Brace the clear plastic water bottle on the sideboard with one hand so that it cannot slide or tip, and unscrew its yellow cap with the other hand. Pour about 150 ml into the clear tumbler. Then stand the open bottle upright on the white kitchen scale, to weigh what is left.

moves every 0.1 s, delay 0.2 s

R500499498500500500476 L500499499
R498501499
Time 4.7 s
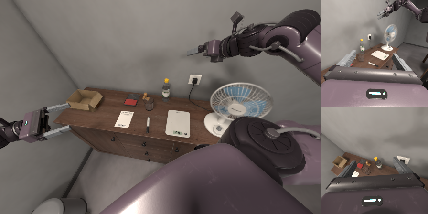C549 R543556382456550575590524537110e617545273 L407588316587507548548505412110e376560204

R494504499501501500500
R488509499501502499500
R482515499501502499500
R474522500502503499500 L500500498
R468527500502505498500
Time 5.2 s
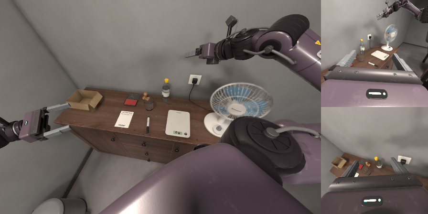C549 R538560383458549576591523535086e616544276 L407588317588507548548505412110e376560204

R465531501502506498500
R464533501503506498500
R465534501503506497500
R465535502503506497500
R467536503503506498500
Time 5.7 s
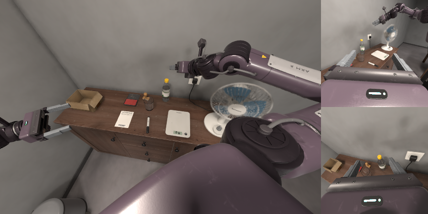C549 R519578384469547582595517526086e611544297 L407588316588507548548505412110e376560204

R468536503503506498500
R470538504503506497500
R471539505503507497500
R474540507503507497500
R476542507503507497500e466522527
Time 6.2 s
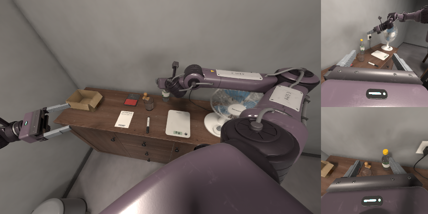C549 R501599387481544588598512515086e595555322 L407588316587507548548505412110e376560204

R483544508503507497500
R489543511504507497500
R497544514504507497500
R506543516504507497500
R516541517504507497500
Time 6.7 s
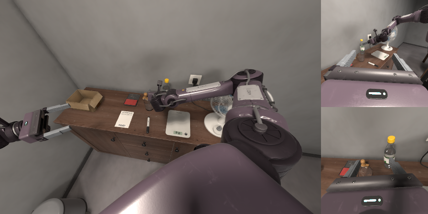C549 R493627394498539592600504500086e575562335 L407588316587507548548505412110e376560204

R525538518503506498500
R529531516502505498500
R528522512501504499500
R522514508501502499500
R515508505
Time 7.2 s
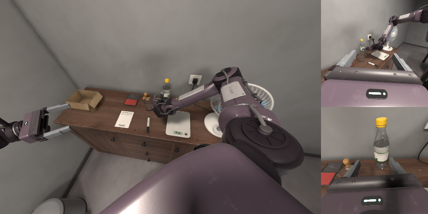C549 R504643402508535593600501491086e566564338 L407588316587507548548505412110e376560203

R508504502500501500500
R504501500
hold
L501499499
hold
hold
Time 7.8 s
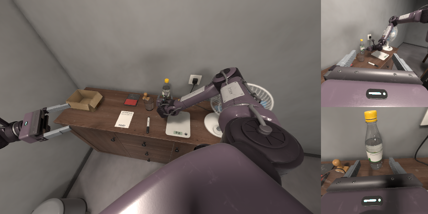C549 R509646404510534593599500489086e567564338 L407588316588507548548505412110e376560203

hold
R501499498
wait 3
R501500503500500500496
R502502508
R502505515
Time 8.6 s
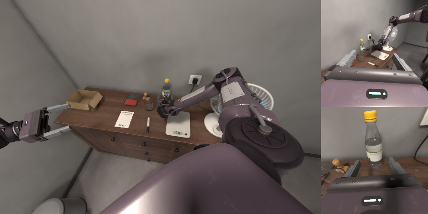C549 R509646405510534593599500489086e567564338 L407588316588507548548505412110e376560204

R503508521
R504509525500499500496
R503510526
R503508524500500500496
R503507520
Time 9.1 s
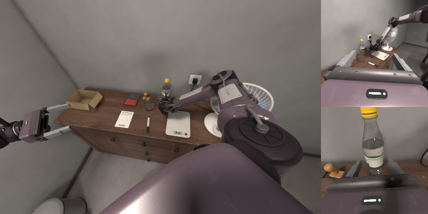C549 R510651417509534594599500490078e564568339 L407588316588507548548505412110e376560203

R502505517
R502504514
R502503510
R501501506
hold
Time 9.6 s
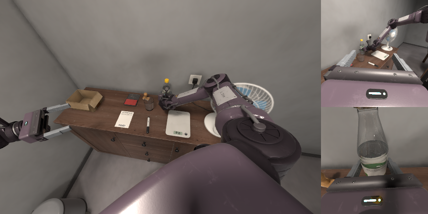C549 R511654427510534593599500490074e560571339 L407588316588507548548505412110e376560203

hold
R501499499501500500496
hold
hold
hold
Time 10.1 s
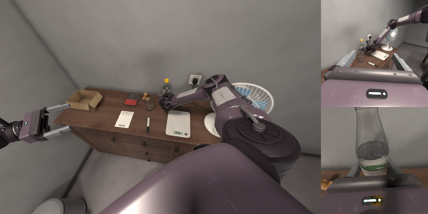C549 R511655427510534594599500490074e559572339 L407588316588507548548505412110e376560203

R500499499500500500496
hold
R500499498500500500496
hold
R500499499500500500496
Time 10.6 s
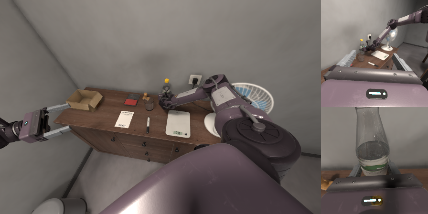C549 R511655427510534594599500490062e559572339 L407588316588507548548505412110e376560203

hold
R500499499500500500496
hold
R500499499500500500496
hold
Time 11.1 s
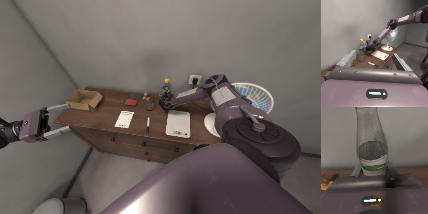C549 R511655427510534594599500489058e559572339 L407588316588507548548505412110e376560203

hold
R501494499
R500488499500499500496
R501479500
R501474499
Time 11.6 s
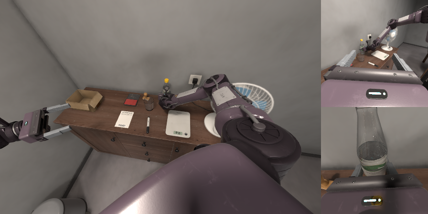C549 R511653427509534593600500490056e560570338 L407588316588507548548505412110e376560203

R501477498
R500484498
R500492499
hold
hold
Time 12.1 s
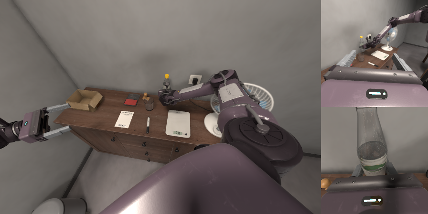C549 R511644427509534594600500490056e565566339 L407588316588507548548505412110e376560203

R500497498
R500497497 L501499498500500500460
R499497494 L503500499500500501460
R497498489500498500500 L506500502499501502460
R494498482500495500500 L511501505498501504500
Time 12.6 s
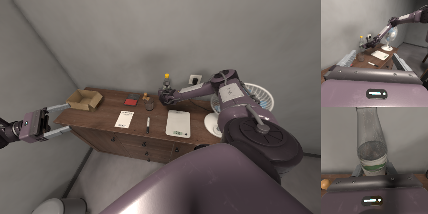C549 R511644426509534594600500490056e565566338 L408588316587508548548505412110e376560203

R492499474500493500500 L515502508498501507460
R489498465501492500500 L521503511497503508460
R486498459501490500500e505497499 L525505514496503510500
R482499457500488500500e507504497 L526506516495503511500
R481499456500487500500e505508497 L527505515495503511500
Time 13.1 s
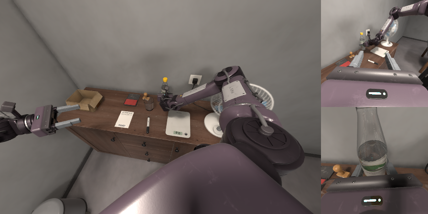C549 R505644411496534594600500504056e569562338 L417590322587522543543506410054e376555211

R478499455501486500500e500511498 L527505515495503512500
R475499456501486501500e498514498 L526506515495503512500
R472500458500485501500e501516496 L526507515495503512500
R469499459500485500500e502519494 L526507515495504512500
R467499460501484500500e501519494 L526506516495504512500
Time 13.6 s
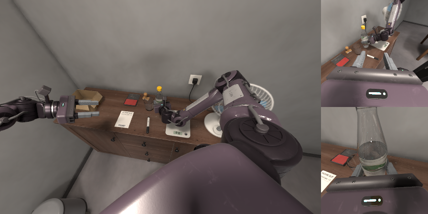C549 R492645387471534589595500530056e571568336 L432594331583545535536506407054e379546226

R466500461501484500500e498516496 L526507515495503513500
R465500463501484500500 L525507514495503513500
R463499464500483501500 L525507514495504513500
R462500466500483500500 L524509514494504513500
R463501469500484500500 L523509513494503513500
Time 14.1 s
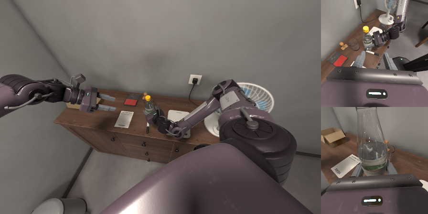C549 R473645367445534577581500558056e568575334 L446598341571566523528504404054e390535245

R468500474500486500500 L519507511496503512500
R474499479500489500500e487500504 L514505508497503510500
R482499484500492500500e489498504 L510504504497502507500
R489499489500495500500 L506502501498501504500
L502501499
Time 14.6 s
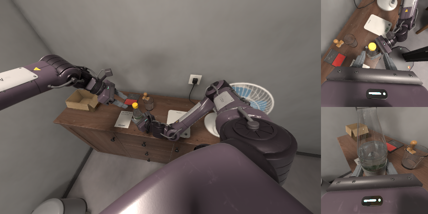C549 R457646354429534562565500576056e562577336 L455602347557581513522500402054e406529259

R499498498
hold
L500499498
hold
hold
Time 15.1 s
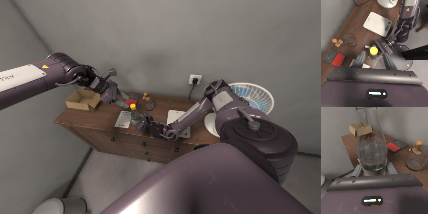C549 R456646353428534560564500577056e561577336 L456603347556582512521500402054e407529260

hold
R500498498 L500498496
hold
hold
hold
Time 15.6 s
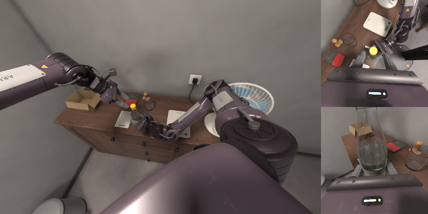C549 R456646353428534560564500577056e561577336 L456602347556582512521500402054e407528259

R500500498 L502502498500500500490
R500502498 L503506499
R500504498 L504511499
R501506498 L505516499
R501509497 L506520499
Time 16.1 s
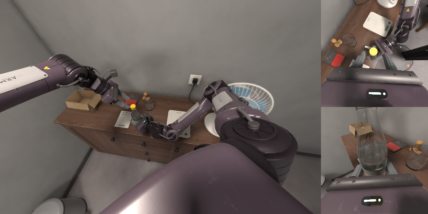C549 R456648353428534560564500577056e561577336 L457605347556582512521500402054e407530261

R501511497 L507522499
R501510498 L508520500
R501507498 L508517500501500501500
R501504498 L507514499
R500502498 L506510499
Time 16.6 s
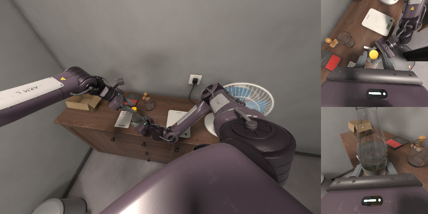C549 R456654353428534560564500577056e559581335 L461617348556582512521500402044e409536263

Re501504498 L504506499
R500499498 L502503498
L500501498
hold
L500500498500500500460
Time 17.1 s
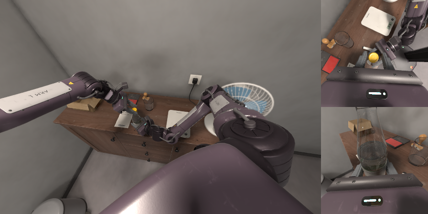C549 R456654353428534560564500577056e559582334 L463620349555582512521500402044e410538265

L500499498500500500460
L500499498500500500460
hold
L500499498500500500460
L500499498500500500469
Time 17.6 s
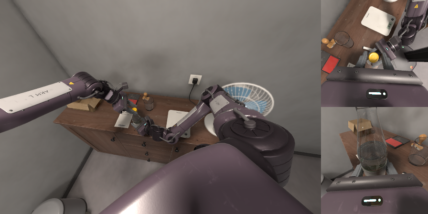C549 R456654353428534560564500577056e559582334 L463620349555582512521500402031e410538265

hold
hold
hold
hold
hold
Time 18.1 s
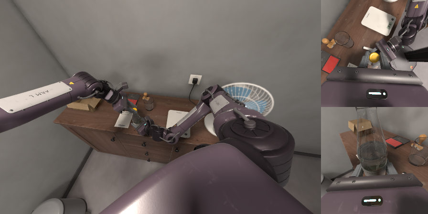C549 R456654353428534560564500577056e559582334 L463620349555582512521500402030e410538265

L500499498500496500500
L500499498500491500500
L499499499500484499500
R500499500500501500496 L498499500500477499500
R500499500 L498499501500470500500
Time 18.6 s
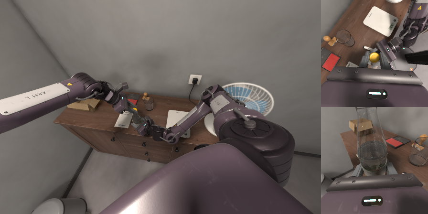C549 R456654352427534559563500578055e559582335 L463620349554582519532501405030e407539263

L498499501500466500500
L497499501500465499500
L497499501500465499500
L497499500500466500500
L497499500500467500500
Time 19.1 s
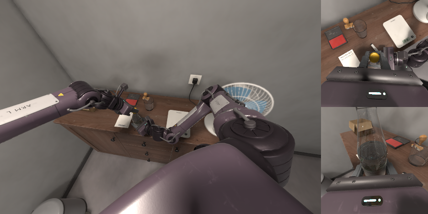C549 R456654353428533560564499577055e559582335 L462620350534582547581500441030e399543257

L497499500500467500500
L496499499500467500500
L496499498500467500500
L496499498500467500500
L497499498500470500500
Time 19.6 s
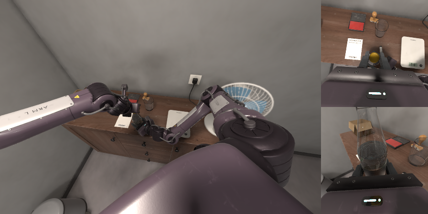C549 R456654353427533560564499577055e559582334 L461620351500582558600500501030e406545263

L497499497500475500500
L498499497500482501500
L498499497500489501512
L498499497500494500500
hold
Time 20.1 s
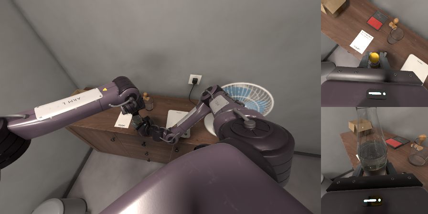C549 R456654353427533560564500577055e559582334 L459620351476582553591500541030e418547271

hold
hold
hold
L501499499500501501500
L501499499500505500500
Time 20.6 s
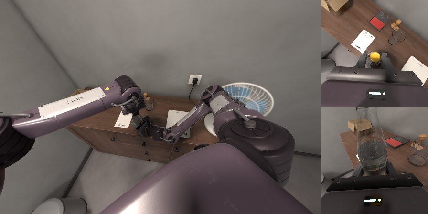C549 R456654353428534560564500577055e559582334 L459620350475582552590500543042e419547271

L501499499500510500500e489497494
L500499499500518500500
L502499499500526500500
L502500498500533500500
L503499498500537499500
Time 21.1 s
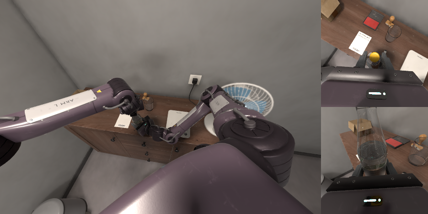C549 R456655353428534560564500577055e559582334 L460620351489582556598501517042e410546266

L504498498500539499500
L504499498500539500500e484494485
L503499498501539500500
L503498497500539499500
L502499496500539499500
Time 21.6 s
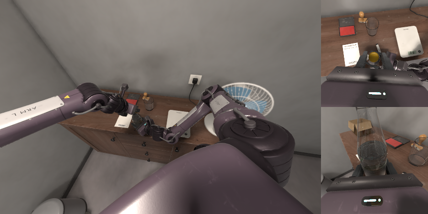C549 R456654353428534560564500577055e559582335 L462620350529582549585501447042e399543257

L502499496500539500500
L502499495500535500500
L502498495500529500500
L501499496500521500500
L501499497500513500460
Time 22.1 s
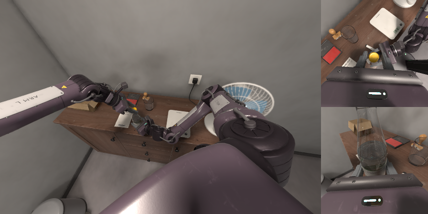C549 R456654353428534560564500577055e559582334 L463620349554582517529500404042e406540263

L500499497500506500460
L500499497500502500460
hold
L500500498500499500460
hold
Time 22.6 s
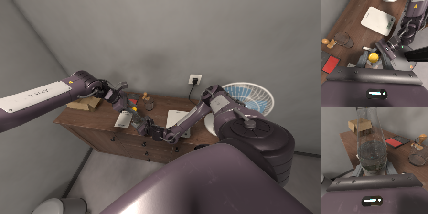C549 R456654353428534560564500577055e559582334 L463620349556582512521500402031e410539265

hold
L500500498500496500500
L500500498500492500500
L499500499500485499500
L499500500500478499500
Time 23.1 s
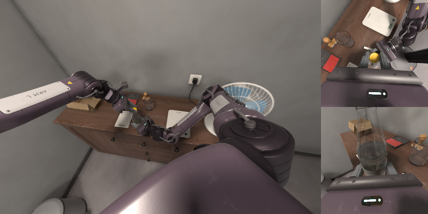C549 R456654353428533560564500577055e559582334 L463620349554582516527501404030e408539264

L498500500500472500500
L498500500500468500500
L498500500500466499500
L497500500500466499500
L497500500499467500500
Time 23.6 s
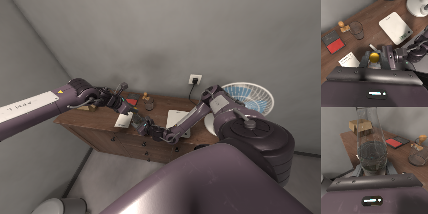C549 R456654353427533560564499577055e559582335 L463620350539582542573501431030e399543257

L497500500499467500500
L497500500500466500500
L497500499500466500500
L496500498500467500500e523500518
L496500498500467500500
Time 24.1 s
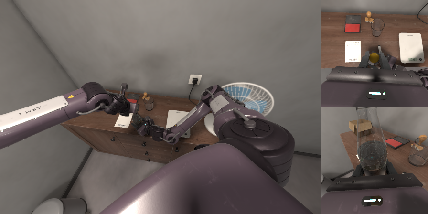C549 R456654353427533560564500577055e559582335 L461619351506582557599500489030e403545261

L497500498500470500500
L497500497500475500500
L498500497500482500500
L498500497500488500512
hold
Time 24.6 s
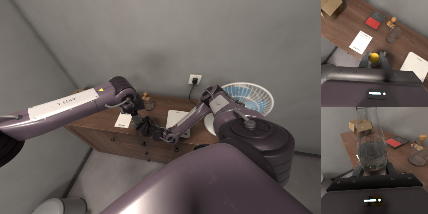C549 R456654353427533560564500577055e559582334 L459619351478582553593500538030e417547270

hold
hold
hold
hold
L501499499500504500500
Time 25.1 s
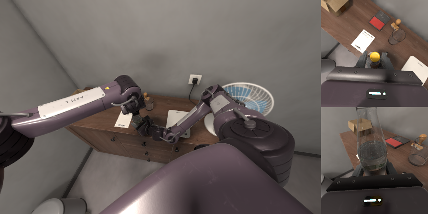C549 R456654353428534560564500577055e559582335 L459620350476582552591500542042e419547271

L501499499500510500500
L501499499500518500500
L501499499500526500500
L502499499500532500500
L503499498500537500500
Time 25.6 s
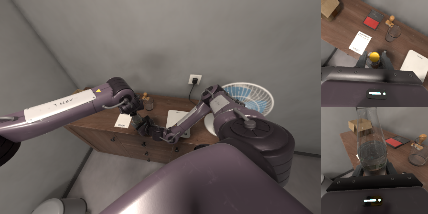C549 R456654353428534560564500577055e559582334 L460620351489582556599501517042e410546266

L504499498501539499500
L504498498501539499500e483495485
L503499497500539500500e492493492
L503498497500539500500
L503499496500539500500
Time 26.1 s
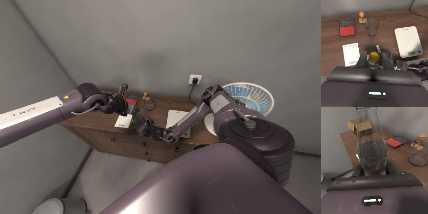C549 R456654353428534560564500577055e559582335 L462620350529582549585501447042e399544257

L502499496500539500500
L502499496500535499500
L502499495500529499500
L501499495500521500500
L500499496500513500460
